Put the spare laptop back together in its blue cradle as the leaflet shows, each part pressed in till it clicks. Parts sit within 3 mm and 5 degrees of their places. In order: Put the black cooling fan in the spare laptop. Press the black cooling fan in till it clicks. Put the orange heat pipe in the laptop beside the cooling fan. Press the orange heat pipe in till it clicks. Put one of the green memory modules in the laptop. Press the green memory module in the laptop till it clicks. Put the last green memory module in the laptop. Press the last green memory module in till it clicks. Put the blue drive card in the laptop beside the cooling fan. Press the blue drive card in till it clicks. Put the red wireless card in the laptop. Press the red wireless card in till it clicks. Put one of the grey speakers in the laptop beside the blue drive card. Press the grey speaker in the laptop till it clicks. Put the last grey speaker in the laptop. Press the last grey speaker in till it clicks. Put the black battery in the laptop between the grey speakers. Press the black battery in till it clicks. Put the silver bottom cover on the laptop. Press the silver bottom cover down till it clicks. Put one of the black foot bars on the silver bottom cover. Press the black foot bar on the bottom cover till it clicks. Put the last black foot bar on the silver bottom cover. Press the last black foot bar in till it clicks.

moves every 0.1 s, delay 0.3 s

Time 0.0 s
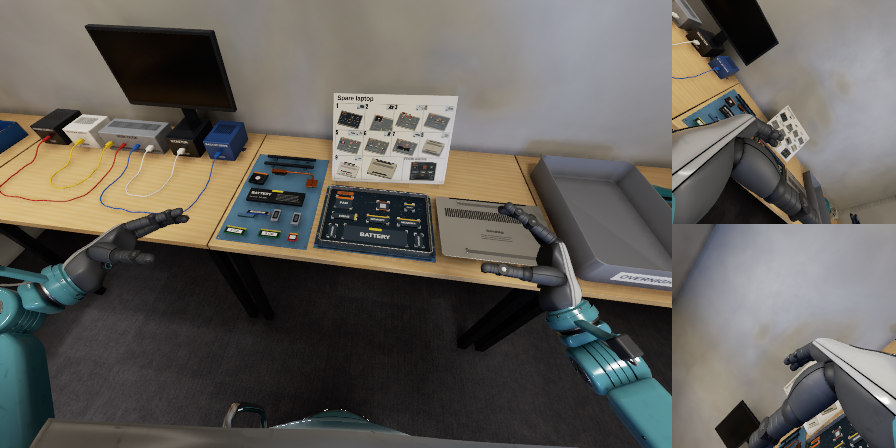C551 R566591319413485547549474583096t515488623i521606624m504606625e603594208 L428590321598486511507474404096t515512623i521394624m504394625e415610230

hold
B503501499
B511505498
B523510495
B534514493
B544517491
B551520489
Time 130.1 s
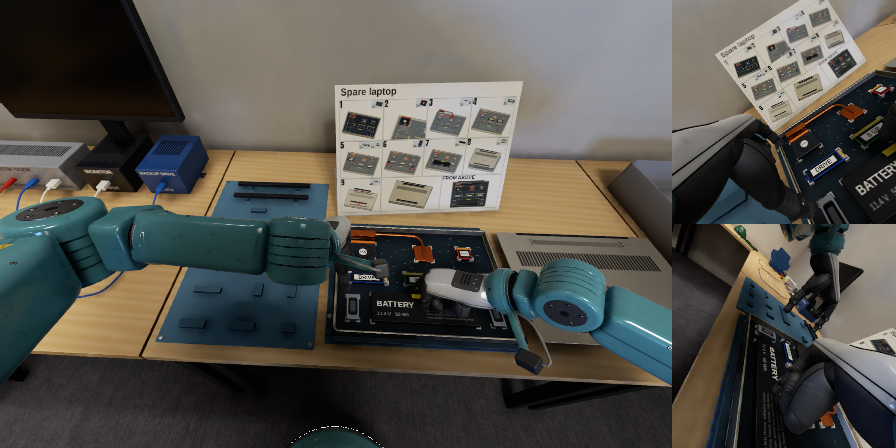C551 R541625305486599509417483554000t521544581i518545624m506543575e621577242 L503610321521598499494500400059t515504624i515403625m506457574e418568302

R500480501i499502501
R498471502i500501500
R498479500i500499500
hold
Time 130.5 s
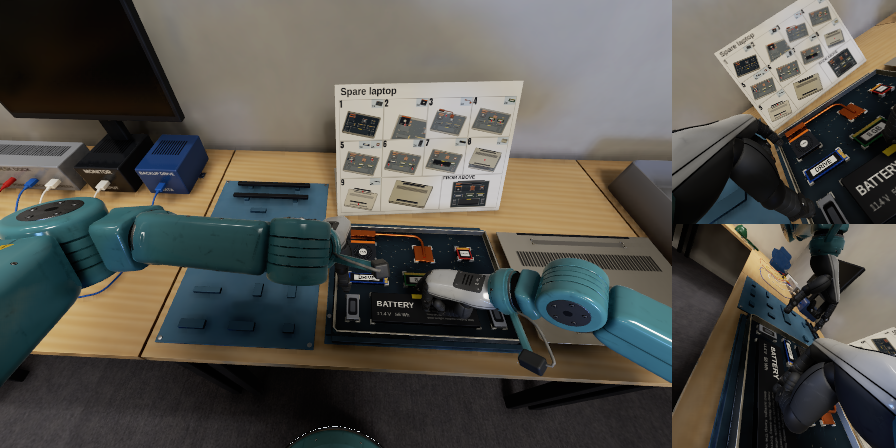C551 R541624304488599507417486554000t521544581i517548625m506543575e621576241 L503610320521598499495500400059t515504624i515403625m506457574e418568301

hold
hold
B500499499
B502493489
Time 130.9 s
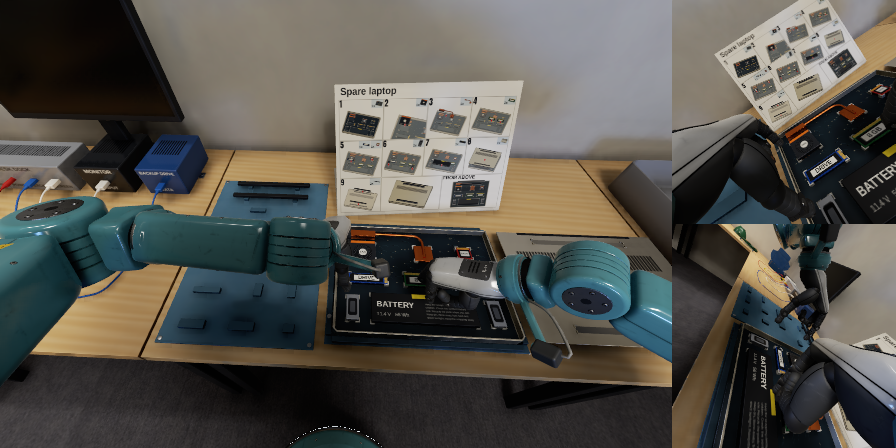C551 R541616304488599508417486554000t521544581i517547624m506543575e622574243 L503610320521598499494500400059t515504624i515403625m506457574e418567301

B506483472
B509473455
B511467446
B511467446
B509473455
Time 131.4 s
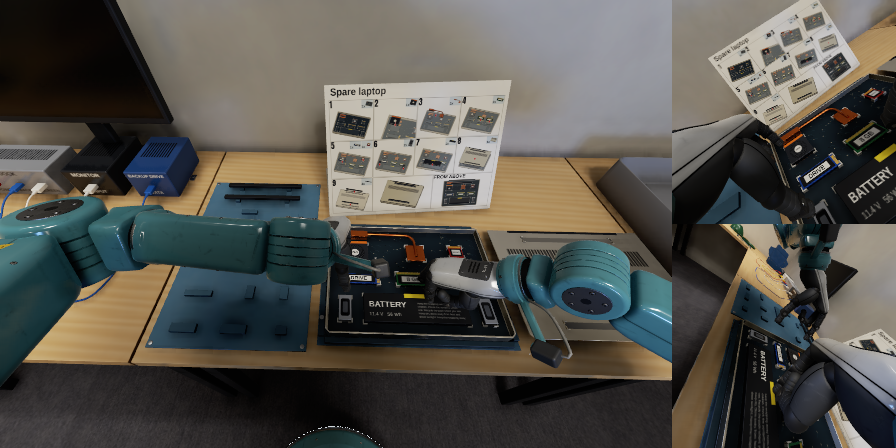C551 R541616304489599508417486554000t521544581i517548624m506543575e623574243 L503610321521598499494500400059t515504624i515403625m506457574e419568302

B505484471
hold
hold
hold
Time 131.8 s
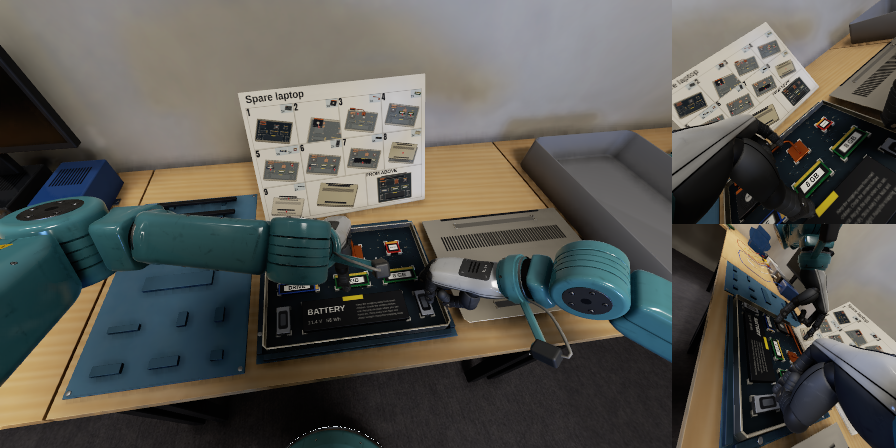C551 R540616304488599508417486554000t521544581i517548624m506543575e622573243 L503610320520598499494500400059t515504624i515403625m506457574e418567301

hold
hold
hold
hold
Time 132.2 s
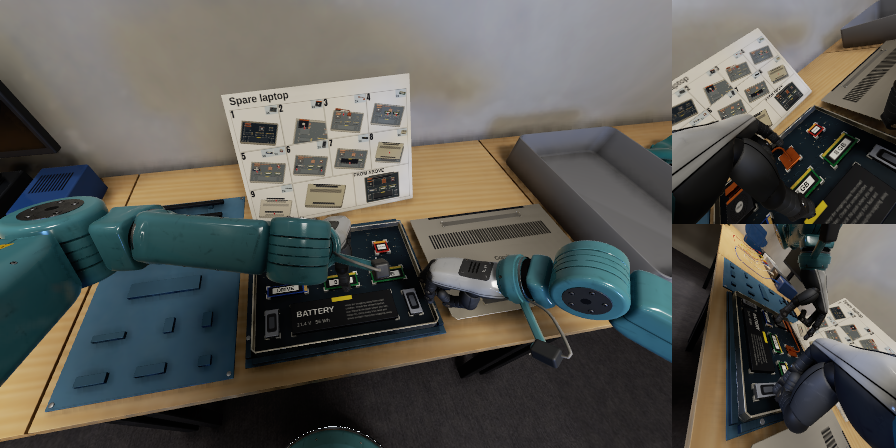C551 R541616304488599508417486554000t521544581i517548624m506543575e623574243 L503610320521598499495500400059t515504624i515403625m506457574e419567302

Rt499501505i499506502
Rt498495524i498521504
Rt496473541i498541503
Rt495449536i499549498
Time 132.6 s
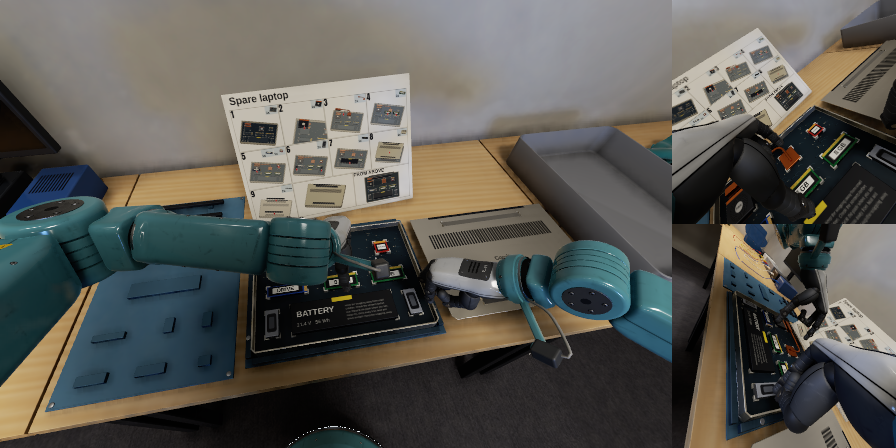C551 R541616304488599508417486554000t521544581i517548625m506543575e622574243 L503610320521598499494500400059t515504624i515403625m506457574e418568301

Rt497453519
Rt498469502
Rt499487498i500507498
hold
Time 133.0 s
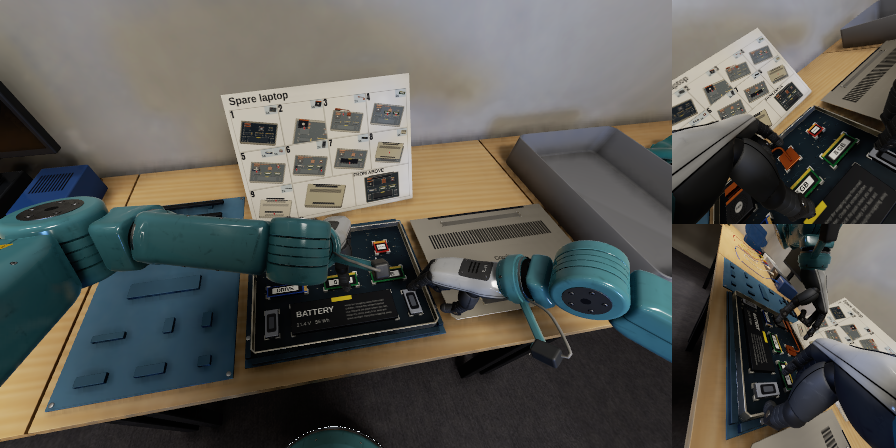C551 R541616304488599508417486554044t516509625i515594627m506543575e622574243 L503610320521598499494500400059t515504624i515403625m506457574e418568301

Rt500497499
hold
hold
hold
R506493503500505499500t500503501i500498501
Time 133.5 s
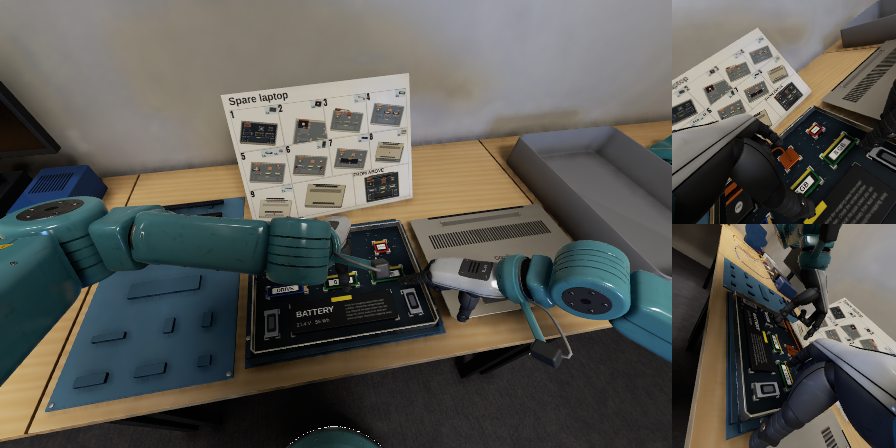C551 R541616304488599508417486554071t515488623i515605624m506543575e622574243 L503610320521598499494500400059t515504624i515403625m506457574e418568301

R514487506499511498500i500497501
R527489511499513498500t500503501
R538494517499513498500
R546497521499513498500
R549497522499513497500
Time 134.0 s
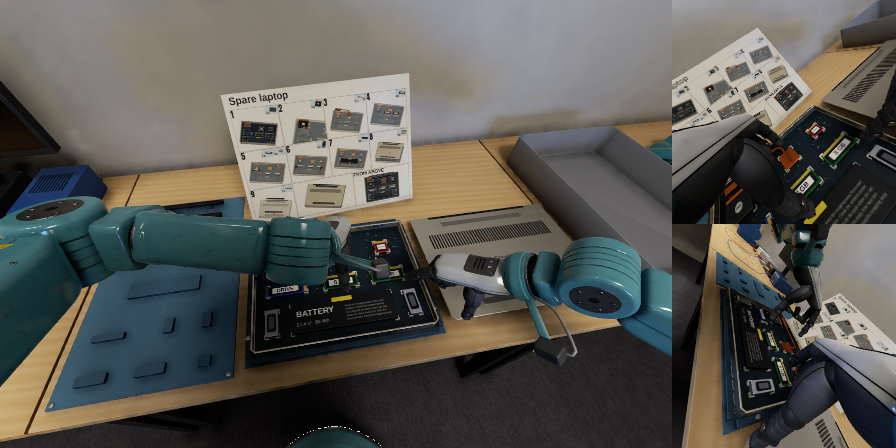C551 R543613306490599508421488560069t515490624i515603624m506543575e623572243 L503610320521598499494500400059t515504624i515403625m506457574e418568301

R550498522499513497500
R551498522499513497500 L501500500t500501500i500499500
R551498523499513498500 L508501502500498500500t500505500i500495499
R551498523499513497500 L516502503500496500500
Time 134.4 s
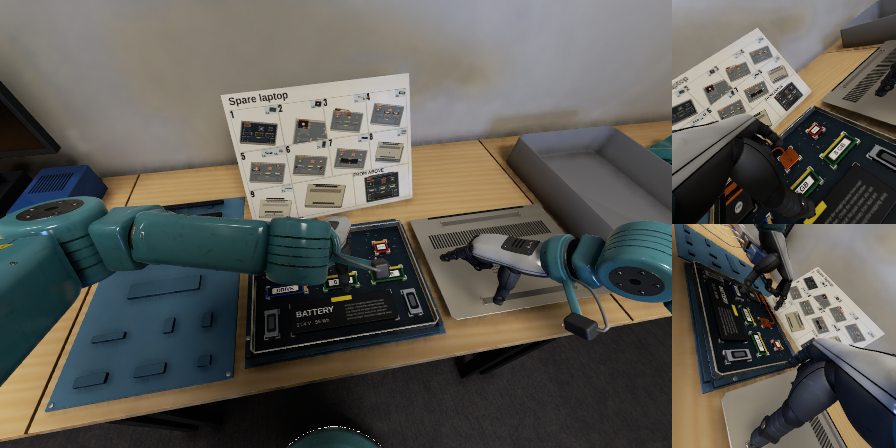C551 R562611313495600508434491574067t515491624i515602625m506543575e628562238 L503610320521598499494500400059t515504624i515403625m506457574e418568301

R551498523499513497500 L527502505500495500500i500497500
R551497522499513497500 L536503507500495500500
R551497522499513497500 L544504509500496500500e548501504
R550498523499513497500 L549506510500496500500e552499501
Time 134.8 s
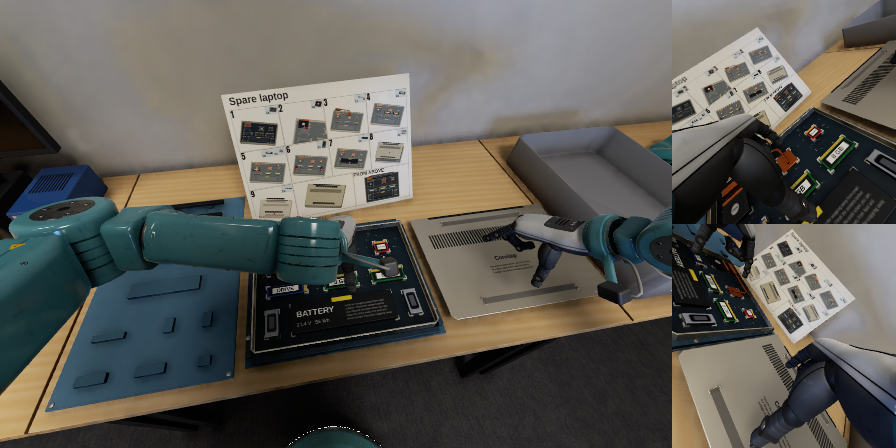C551 R583610323500600506449495586067t515491624i515602625m506543575e630556236 L506610321521598499497500400065t515508624i515399625m506457574e422568302

R550499523499513497500 L551508511501495500500e554499496
R550501522499513497500 L550510510501495500500e553500491
R550508520500513497500 L543514508500495499500e546502489
R547515519500511498500 L534518507500495499500
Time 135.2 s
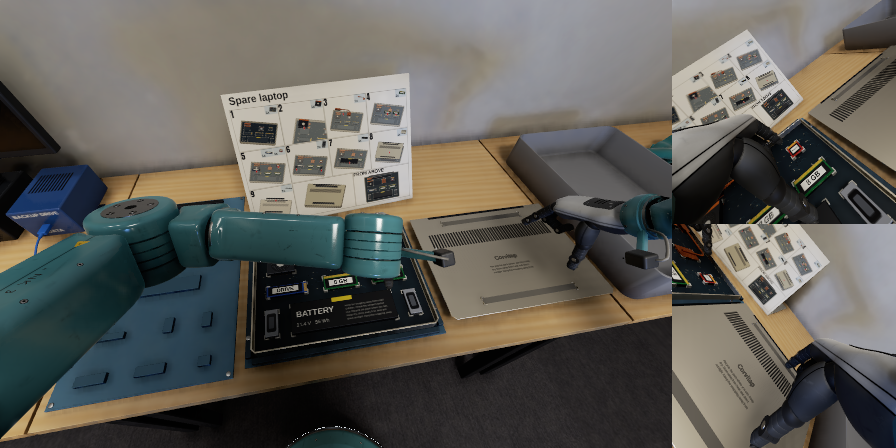C551 R605609332504600504466498594067t515491624i515602625m506543575e630556238 L524612325520598500504499400066t515509624i515398625m506457574e441569303

R539522514500506498500 L522518505501496500500
R529526509500502499500 L513515502501496500500
R519524505 L506509500
R511518503
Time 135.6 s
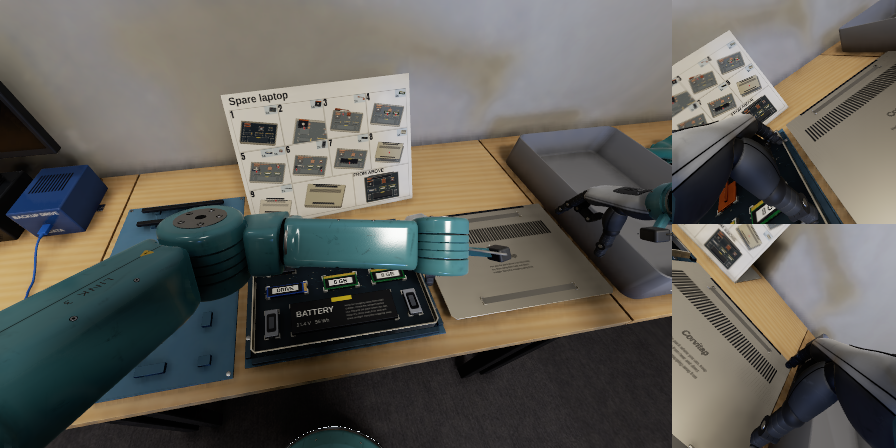C551 R626612340507600502483500599067t515491624i515602625m506543575e627561244 L542618328520598502511499401066t515509624i515398625m506457574e461570299

R505509501
R501503500
hold
hold
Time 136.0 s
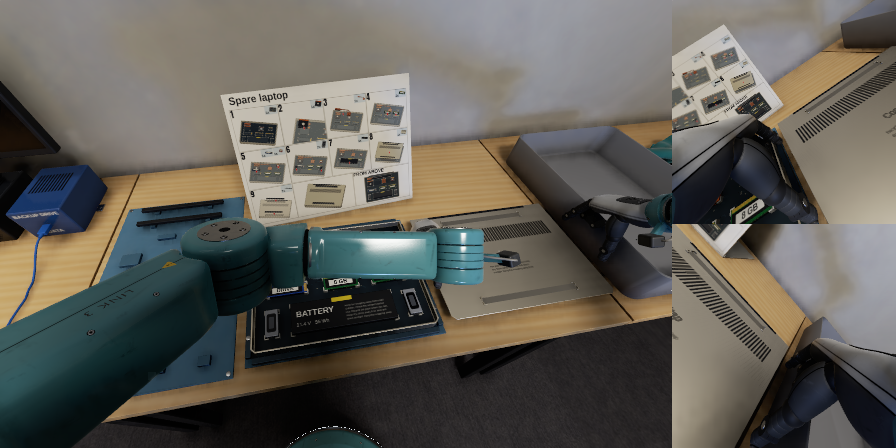C551 R635622343508600501485500599067t515491624i515602625m506543575e624566249 L545622329520598503515500401066t515509624i515398625m506457574e466571296

hold
R500508500 L500508500
R500515500 L500515500
R499516500 L500515500
R499511500 L501510501
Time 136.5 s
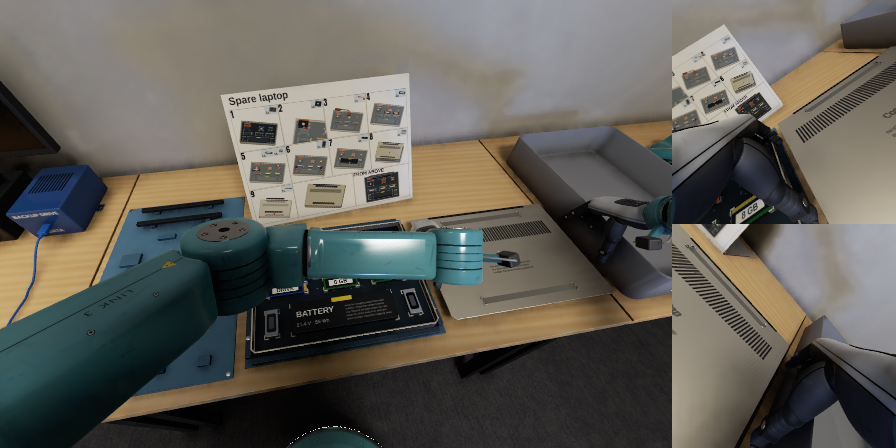C551 R636622343508600501485500599067t515491624i515602625m506543575e624567249 L545622329520598503515500401066t515509624i515398625m506457574e466571296

R498505499500500502500 L503506501
R495501499499500505500 L505502501
R493500499498500509500 L507500501
R492500500498500510500 L509499501
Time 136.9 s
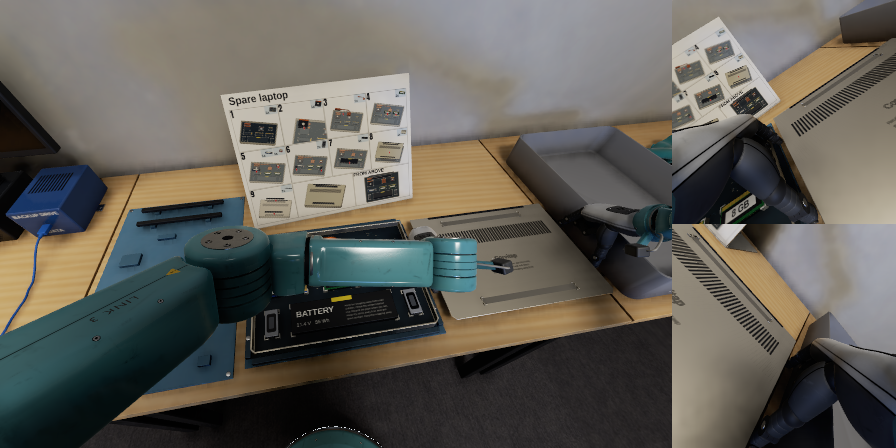C551 R635628343508600501485500599067t515491624i515602625m506543575e623569249 L546627329520598503515500401066t515509624i515398625m506457574e467574294

R493500500499500507500t503500500 L508499500500500499500
Ri504500501 Lt505499501
Rt507500501 Lt508499501i505500501
Rt508499501i506499501 Lt509499501
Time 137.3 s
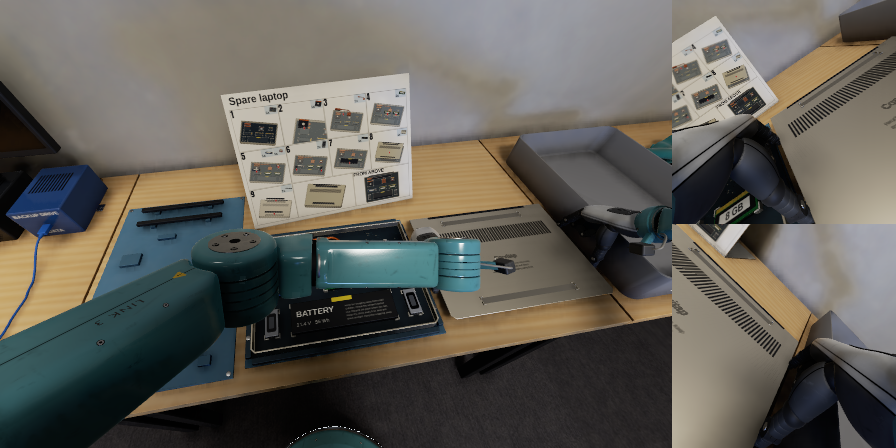C551 R634628342498600500485500599066t511492624i512602624m506543575e622570251 L547628329519598503516500401067t511509623i513398625m506457574e469573293

R494501500t509499501 Lt510499501i506500501
R494499500t510500501i507500501 L505496499t511499501
R493495500t510501501 L505492499t512499501i506501501
R491488500t510501501i507501501 L503485499t513499501i507501501
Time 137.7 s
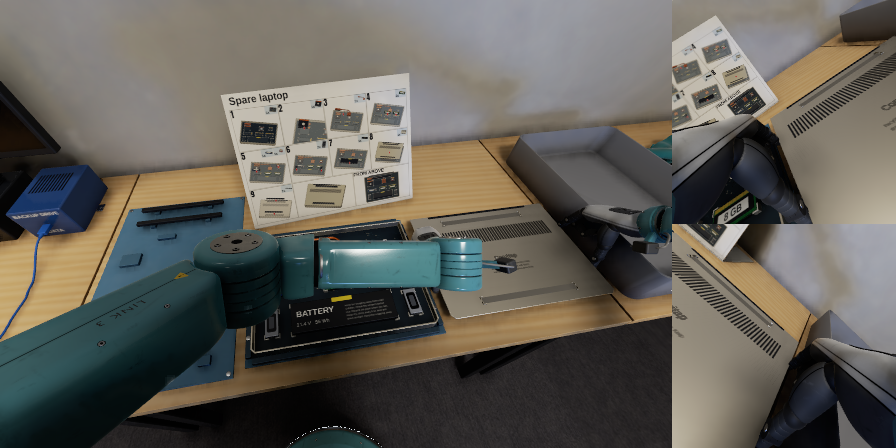C551 R634628342496600500486500599067t510491624i512602625m506543575e622570251 L547628329520598503516500401066t510509623i512398624m506457574e469573293

R486482499t510501501i507500501 L499479497t514499501e494490508
R473482497t511501501 L487479495
R460486494i507500501 L475483493t514498500
R449493492t512501501 L464489492i507499500
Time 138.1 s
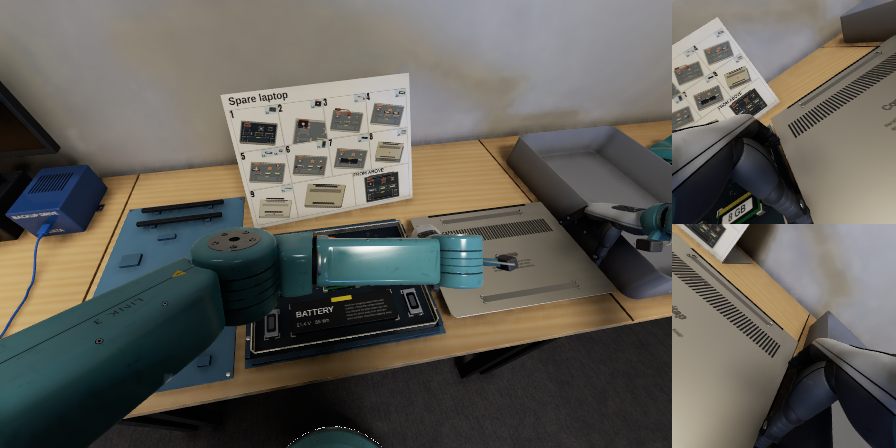C551 R634625342496600500486500599067t512491624i514602625m506543575e622569250 L547626329519598503516500401066t511509624i513398625m506457574e468573294

R443497491 L458494491t514498500e455504510
R439500491500498502500t513500501 L455497491e453503508
R438501491e500502498 L455497490t514497501e453502504
R438501491t513501500 L455497490t514495501i506497500e454501500
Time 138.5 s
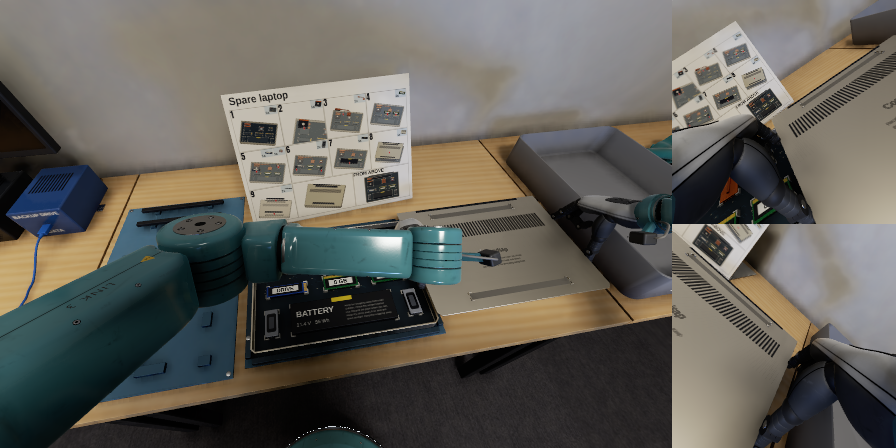C551 R622619340497600500486500599066t513492624i515602625m506543575e625566246 L535620328520598504516500401066t513509623i515399625m506457574e456572299

R438500491 L455497490e454499497
R438501490t513501500 L455498491e454498495
R438501490 L455498491t514497500e454497492
R438500490 L455498491i505499500e453495489
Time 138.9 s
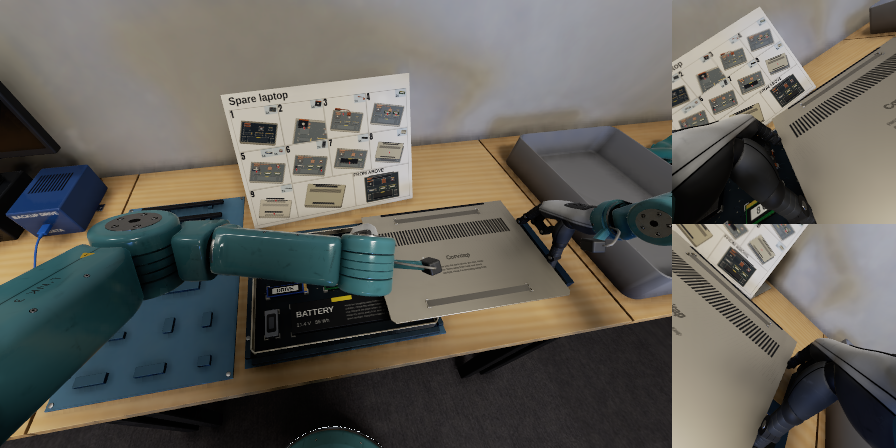C551 R601619337497600500485500599067t514491624i515601625m506543575e625566244 L513619324520598504516501401066t514509623i515399625m506457574e434573301

R438499490t513501500 L455497491e454493485
R438499489i506501500 L456497492e454491481
R438499489 L456497492i505500500e454488477
R439499489 L457498492t514499500e456487474
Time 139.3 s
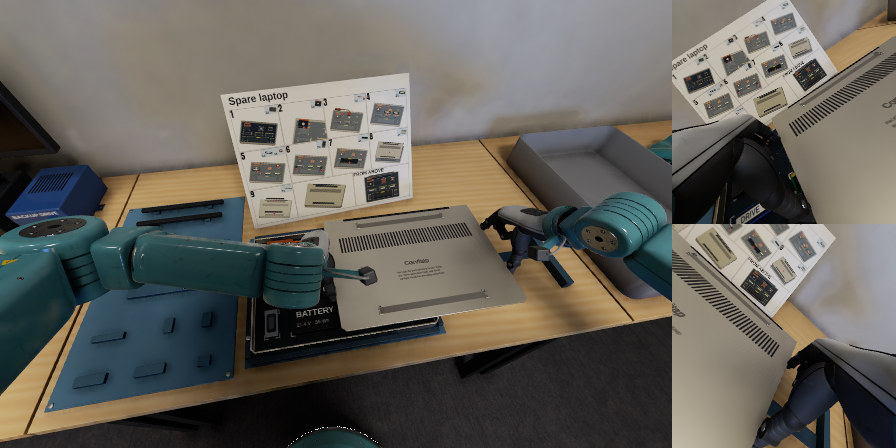C551 R580620334497600500485500599066t515491624i515601625m506543575e622572247 L492619320520598503516500401065t515507623i516397625m506457574e413572298

R442500490i506502500 L459498492e459486472
R448501491499499502500t513502500 L466499493t515499500e467487474
R456502492t513503500 L474501494t514498500i504499500
R468505494t513503500i506502500 L485505496
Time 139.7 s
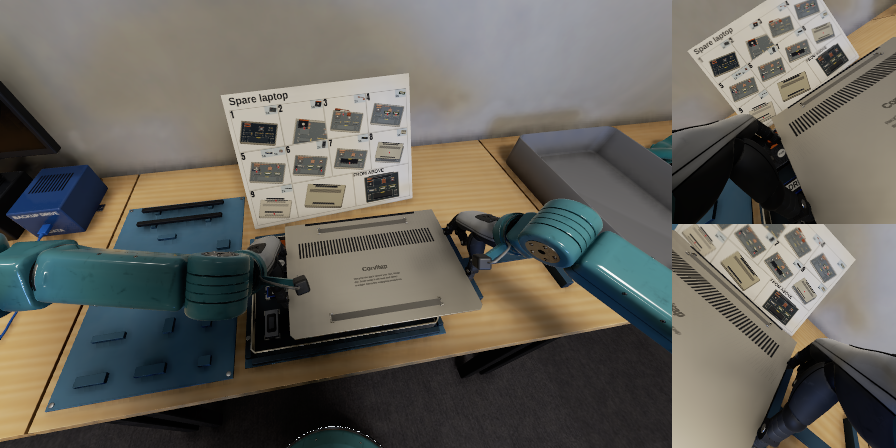C551 R558620331497600500486500599066t515491623i515601625m506543575e613582254 L470619317519598503516500401064t515507624i516398625m506457574e392567288

R478508495 L495508497500501499500t513498500
R486507496 L503505499
Rt514501500i505500500 Lt512498500
Ri505499501
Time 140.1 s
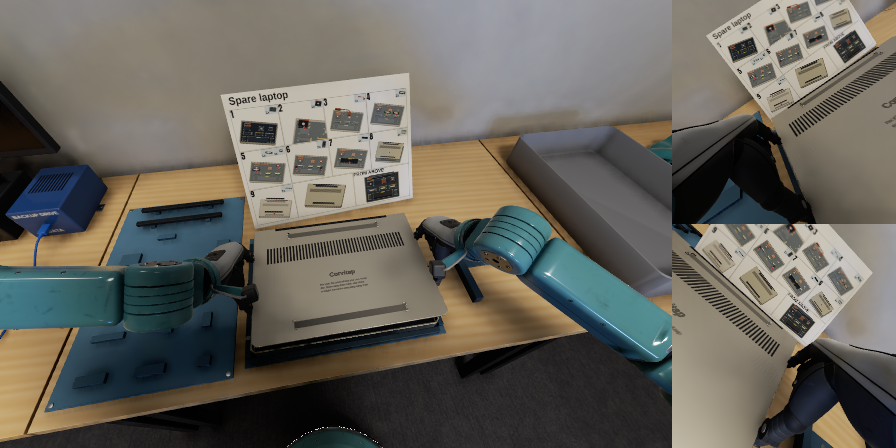C551 R544621329496600499485501599065t515493624i516603625m506543575e605588259 L456621315519598503516500401064t515507623i515398625m506457574e379562277

L508498500
Lt511499500i505500500
Ri504499501
Lt511499500
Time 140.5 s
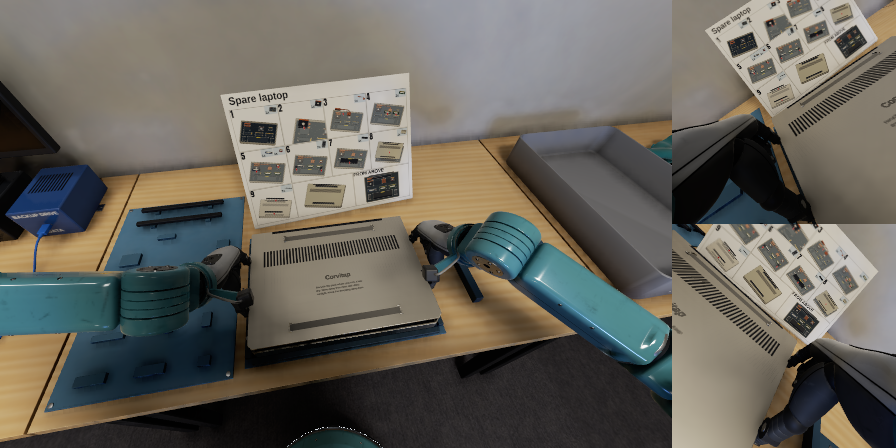C551 R543623328496600499485501599064t515494624i516603625m506543575e604589259 L455622315519598503516500401064t514506623i515397625m506457574e378562276

Lt510499500i505500500
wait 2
Lt510499500
Rt514502500i504500500 Lt509499500i505499499
Li506498499
Li506498499
Rt513502500i504501500 Lt509499501i506498499
Lt509499501i506498499
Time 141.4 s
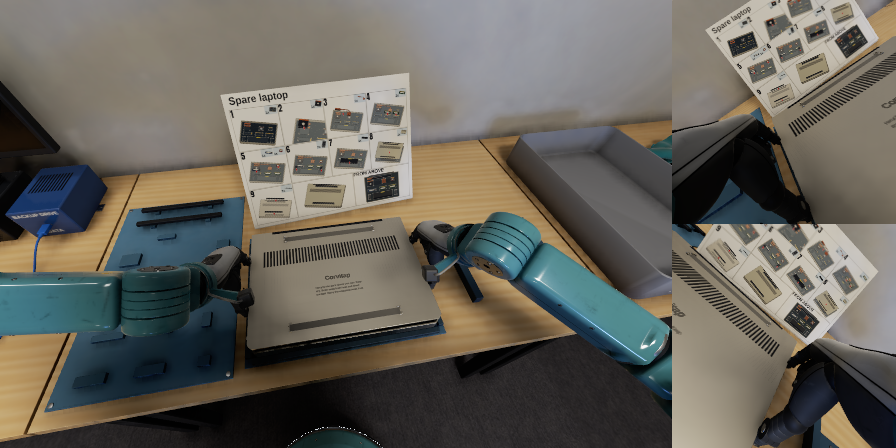C551 R543623328496600499485501599065t515493623i516602625m506543575e604589259 L455622315519598503516500401063t513505623i515398625m506457574e378562276

Rt512502500i504502499 Li506497499
Rt511502500i503503499
hold
R492499498t510502500 L508499500t509499500i507497499
R492502498502499502500i504503499 L508501500502502499500i507497499
R493504497t509501500 L509504499503502499500i507497499
R493504497 L508504499i507497499
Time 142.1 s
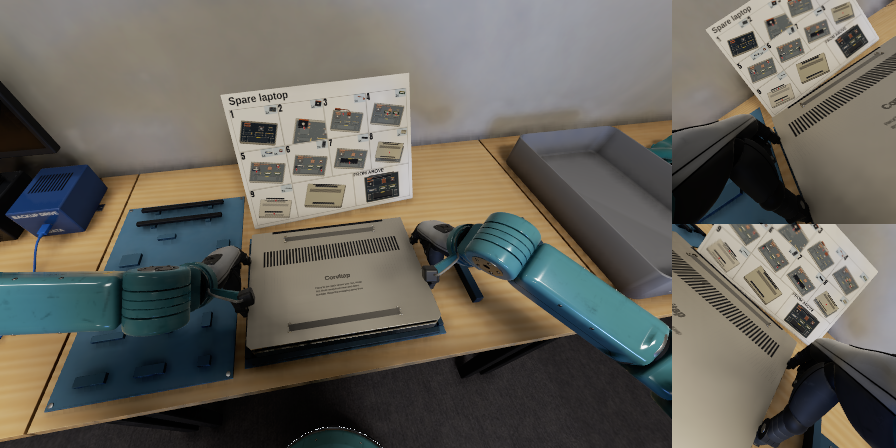C551 R542623328496600499485501599063t515494623i515601625m506543575e604589259 L455622315519598503517500401064t512506623i515397624m506457574e378563276

R492503498501499501500i505504499 L508503500t508500501i507497499
R491503498t508501500 L507502500
R492502498 L507501499
R495502498t507501500 L504501499t508499500
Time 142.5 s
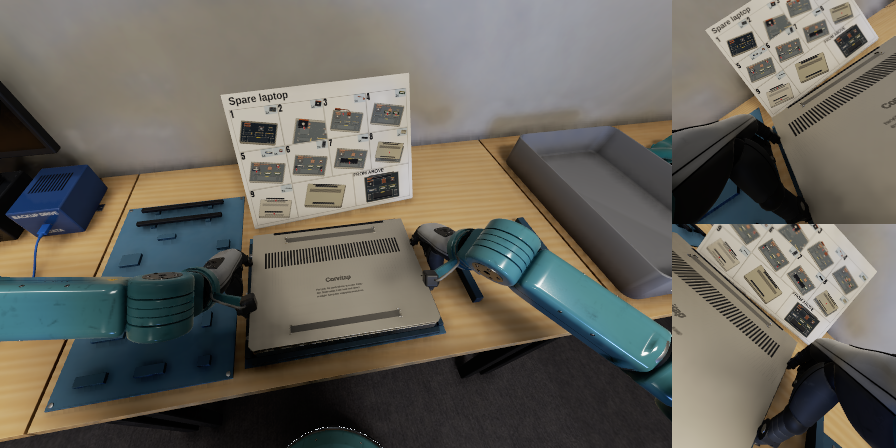C551 R543625328496600501485499599063t515494623i515601625m506543575e604590257 L455624315519598505516502401063t512505623i515396624m506457574e379564276

R499501499 L500501499
R502501500 L497501498i506497499
R505500501t505501500 L495501498
R508500501t503501500 L493500498t503499500
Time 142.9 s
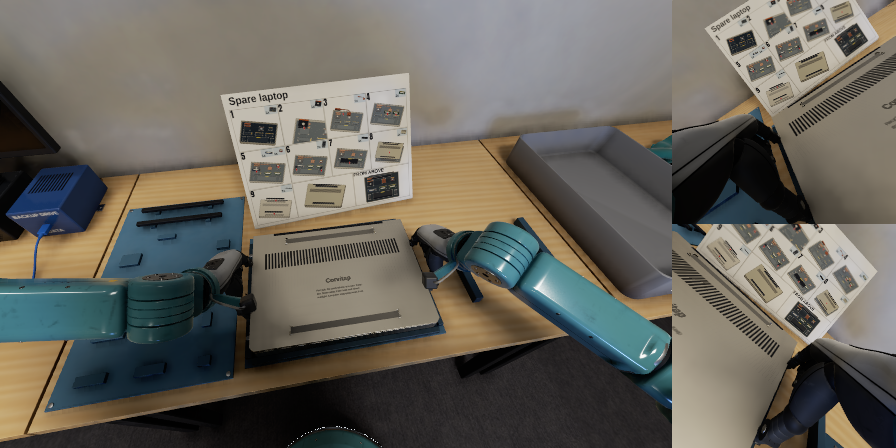C551 R543626328496600501485498599063t515495623i515601625m506543575e604590257 L455625315519598505516502401064t513506623i516396624m506457574e379564275

R509499501t501500500i502504498 L492499498i500497498
R506499501t496497501i497502499 L494499498t497502501i497498499
Rt495496501i496501499 Lt496504501i495500500
Li496501500
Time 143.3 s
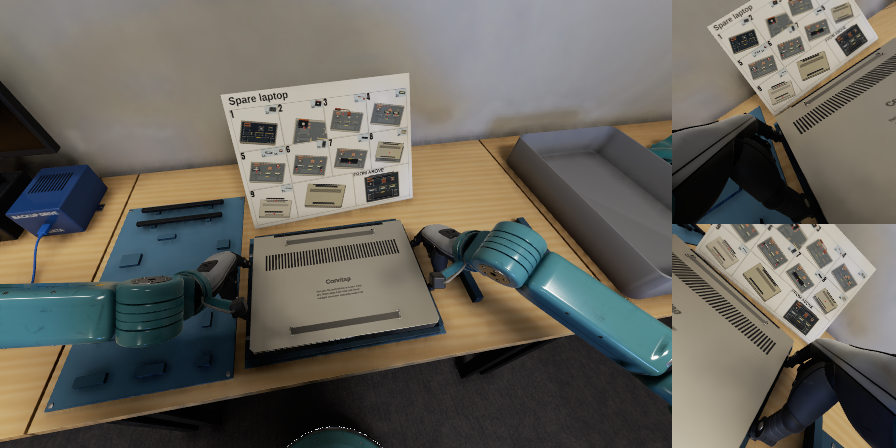C551 R546626328495600501484498599062t520496623i519601626m506543575e606589256 L452625314520598505515502401063t519505623i521397625m506457574e376563272

Li497500500
hold
hold
L499500501
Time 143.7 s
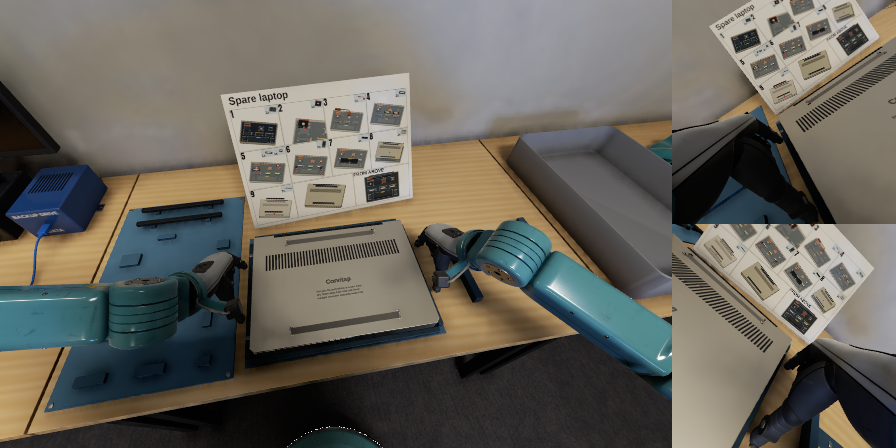C551 R546626329495600501484498599064t516491624i516598626m506543575e607588255 L451625314520598505515502401066t515509624i516398625m506457574e375562271

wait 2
R501499500 L500499500
R502494500 L498494500
R502489500t500503500i500502499 L497488500t500497500i500502500
R501483500t500505501i500499500 L494481503500500499500t500492500i500507500
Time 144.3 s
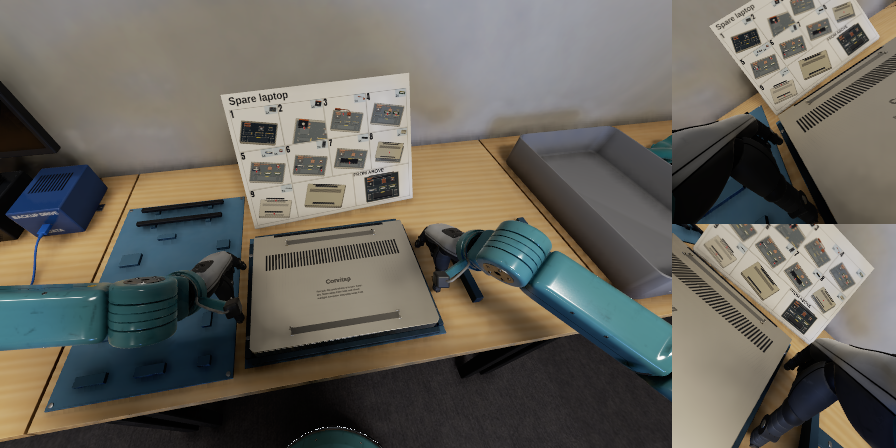C551 R547626329495600501484498599064t515492624i516598626m506543575e607588255 L451625314520598505515502401066t515509624i515399625m506457574e375562271

R499479500t500522503i500482502m500500497 L489477510500500497500t500488500i500510500
R494475500500496500500t500502500i500502499m500500499 L478483521501500492500t500489500
R486474498501490500500t500513501i500494501m500500499 L467491531502500488500t500489500i500508499
R476478496502485501500t500491498i500516497m500500501 L459498537502500486500t500488500i500510500
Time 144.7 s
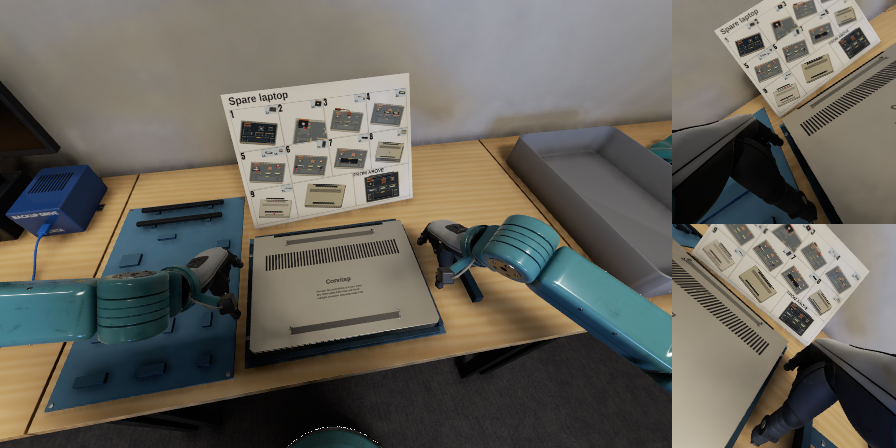C551 R547622329495600501484498599060t515495625i516595627m506543575e608587256 L450620314520598505515502401060t515505625i515403626m506457574e373559270

R467485495502482501500t500499500i500507499 L458501539502500485500t500489500i500511500
R462493495502482501500t500518499i500486500m500500498 L458503539502500485500t500490500i500512500
R462498494502482501500t500495499i500504498m500500501 L460503537502500486500t500491500i500512500
R470500495502486501500t500506500i500496500m500500499 L469502529502500489500t500491500i500512500e500495502
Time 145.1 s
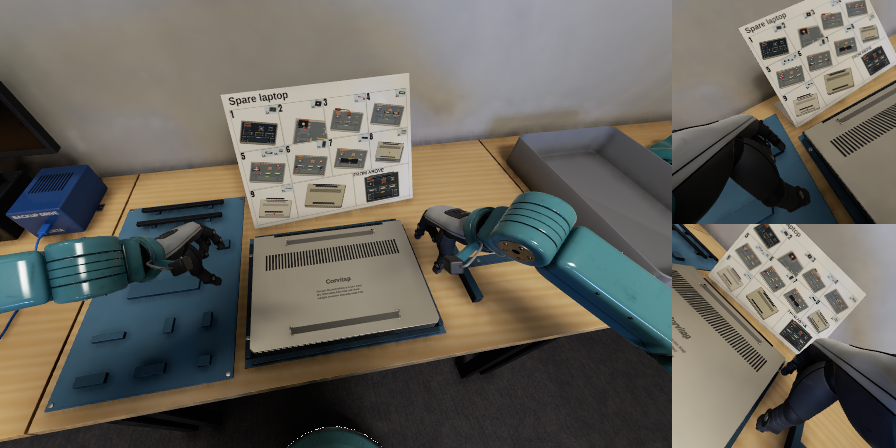C551 R542611328494600502472496596045t515505626i516588628m506543573e607584261 L438616326534594506515501401039t515490625i515415625m506457574e367551259

R480500497501490501500t500485498i500514497m500500502 L479501520502500492500t500491500i500506500e501495505
R485500498501493500500 L485500515502500494500t500497500i500505500e502496507
R486501498501493500500 L485502514501500495500t500496500
R485500498501494500500 L484502514500500495500t500494498i501509498
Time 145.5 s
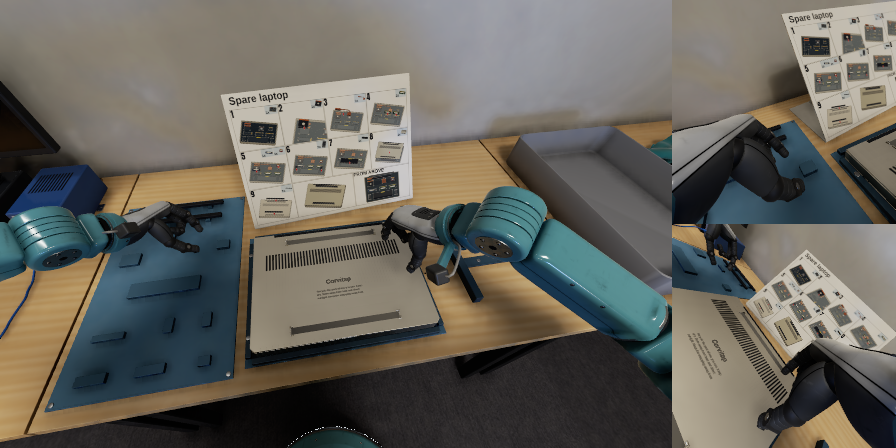C551 R527610326493600503450493586046t515506626i516590627m506543573e602586266 L423617341552585508515500401020t515479625i515430626m506457574e365548257

R485500498501493501500 L484502515500500495500t500498500i500501500
R484501497501493501500t500499500 L484501516501500495500
R484501497501492500500 L483502515501500494500
R484501498501492500500 L483502515501500494500
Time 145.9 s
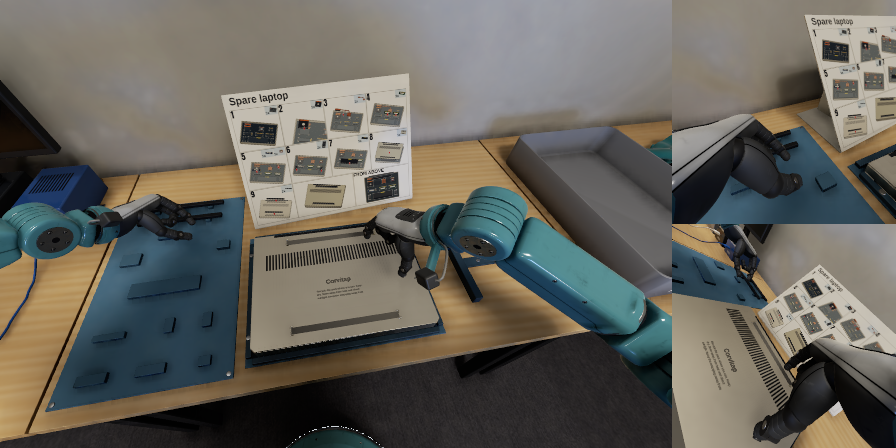C551 R520610325492600504441492580058t515497624i516597625m506543574e598587269 L417617347559580509515500401011t515472624i516436625m506457574e366547260

R484501498500493501500 L484502515501500494500
R480505496501490501500 L481504519502500492500
R475508496502485501500 L476508523502500488500
R474511497502482501500 L480513519502500488500e519536515
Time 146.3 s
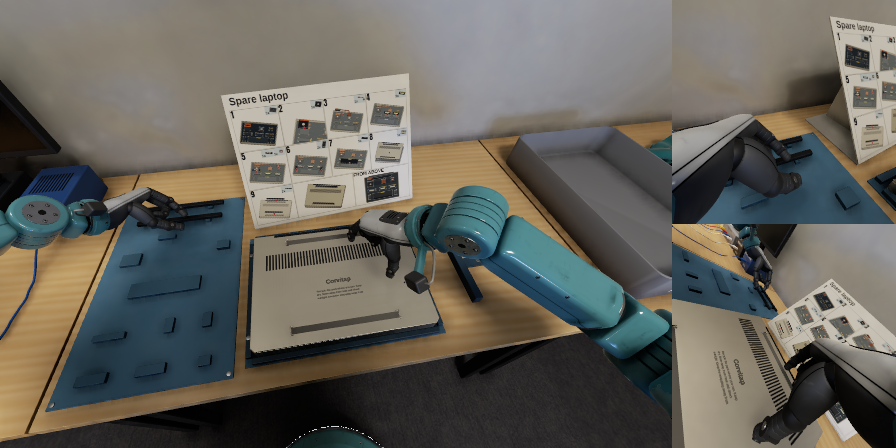C551 R514610324491600505433491573059t515496624i516597625m506543574e595587271 L410618354565575510515500401011t515472625i516435626m506457574e368552262

R479513497502481501500 L489515510502500492500e516531509
R486513497503481501500 L495512502501499496500
R491510499503482501500 L498505501
R495506500502487501500e500493505
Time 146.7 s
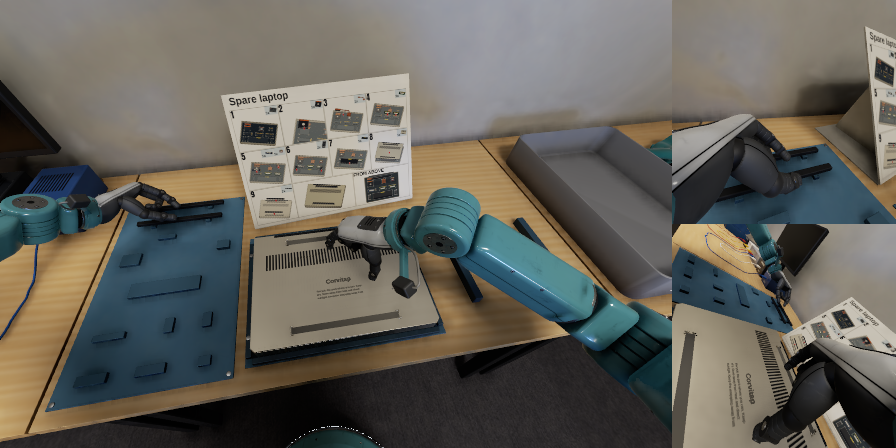C551 R504613323489599505420489558059t515496624i516597625m506543574e590588274 L402620363576564511514500401011t515472625i516435626m506457574e374563267

hold
hold
hold
hold
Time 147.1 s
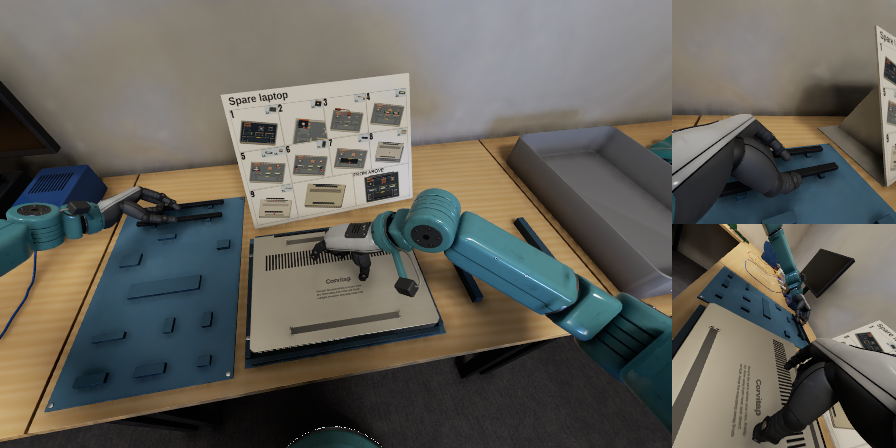C551 R499617322487599505408486537059t515496624i516597625m506543574e589587276 L401623363578561512515500401011t515472625i516435626m506457574e376568268

Rt509505502i500505499m500500502
Rt536525499i502518494m499503520
Rt555553485i506530486m497538548
Rt547575465i509535478m498591537
Rt511581453i509528478m499600508
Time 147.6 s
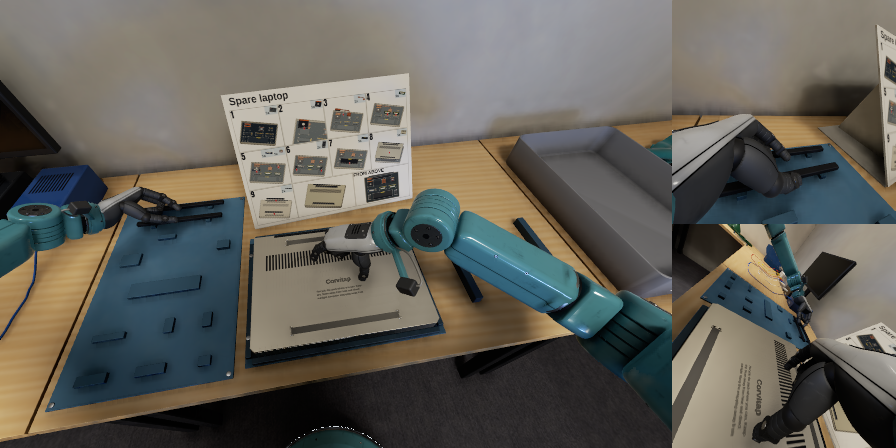C551 R499618322487599505408486536059t517497625i516599625m506543575e589586277 L401623363578561512515500401011t515472625i516435626m506457574e376568268

Rt485560461m501568483
Rt484530480
Rt488509496i499496504m500503497
Rt496492507i492472522m499470516
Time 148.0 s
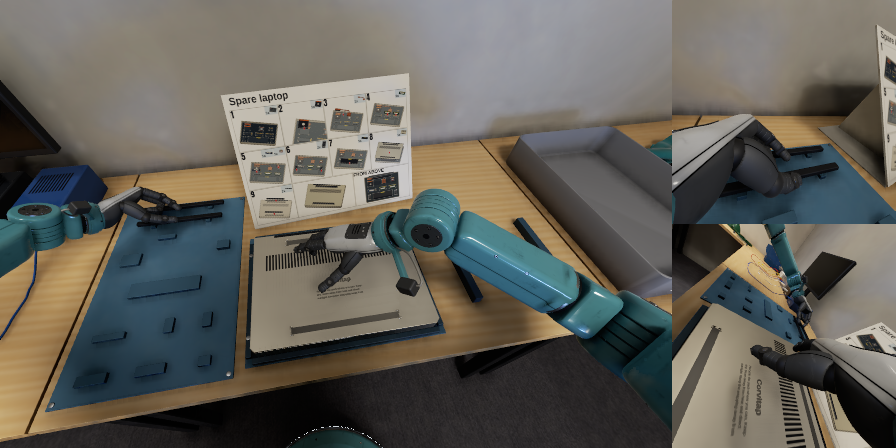C551 R499618322487599505408486536044t578572594i524636604m503624623e589586277 L401623363578562512515500401011t515472625i516435626m506457574e376568268

Rt491477513i490438530m500424511
Rt482463511i494417519m502405474
Rt470456500i498434505m502431455
Rt472463494i500466497m502472461
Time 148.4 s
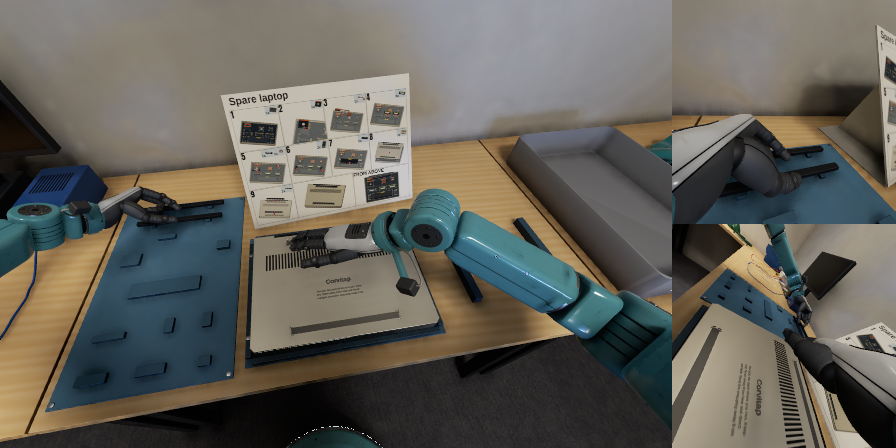C551 R499618322487599505408486536022t558600578i524634606m504640614e589586277 L401623363578562512515500401011t515472625i516435626m506457574e376568268

Rt483479494i500491498m501495484
Rt491491496i500498499
Ri501496499m500500495
R500505499t497499499
